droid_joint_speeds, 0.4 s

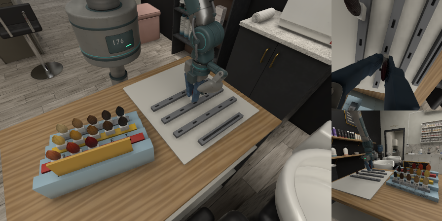R joints -7 58 88 0 34 100, 638 76 70, 0 0 -100, 100 -4 0, 11. Torso joints 382. Base. Camera 954 -311 551, -52 40 -76, 59 80 2

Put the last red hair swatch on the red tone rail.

[0.33, -0.17, 0.02, 0.01, 0.16, -0.21, 0.91, 0.000, 0.000, 0.000, 0.000]
